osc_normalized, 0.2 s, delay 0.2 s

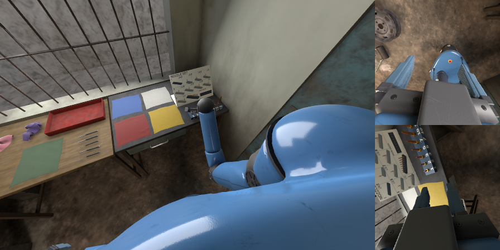R 538 -334 1145, 46 -26 -85, -84 17 -51, 38. L 179 550 975, 0 0 -100, 71 -71 0, 94. Base. Head -25 54. Camera 96 -30 1752, 53 -24 -81, -41 -91 0

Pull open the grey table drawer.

[0.003, -0.001, -0.096, 0.000, 0.000, 0.000, 0.20, 0.003, 0.001, -0.104, 0.000, 0.000, 0.000, -1.00, 0.000, 0.000, 0.000, 0.000, 0.000]
